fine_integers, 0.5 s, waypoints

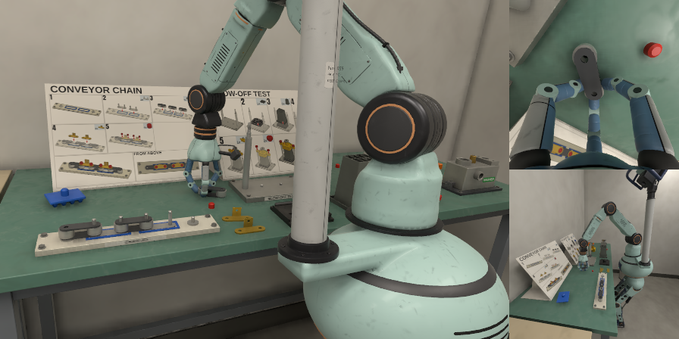R 434 216 15, 1 1 -100, -33 94 1, 22, tips 0 -20 146, 17 10 146, -15 9 146. Base. Camera -490 492 394, 86 -40 -31, -40 -91 7
43438,21612,1499,-5321,30896,120,2223,0,-1977,14566,1741,1028,14605,-1509,859,14565,0,0,0

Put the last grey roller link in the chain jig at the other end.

43432,21598,3400,-5469,30941,110,723,0,-424,13821,-315,-208,13398,370,-190,13441,-13,-1,0
